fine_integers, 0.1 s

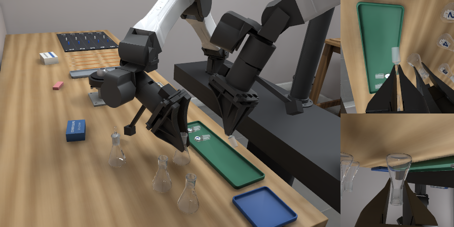R 382 68 47, -47 73 -49, -85 -52 3, 21. L 295 119 97, 30 -19 -93, 93 25 25, 5. Camera 653 541 417, -39 -79 -47, -91 42 4
38233,6763,4656,-20611,11765,12272,2086,29533,11920,9737,17250,21795,606,465

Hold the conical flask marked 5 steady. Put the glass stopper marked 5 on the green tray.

38240,6744,4657,-20621,11773,12263,1681,28701,12448,9286,18147,22334,1810,0
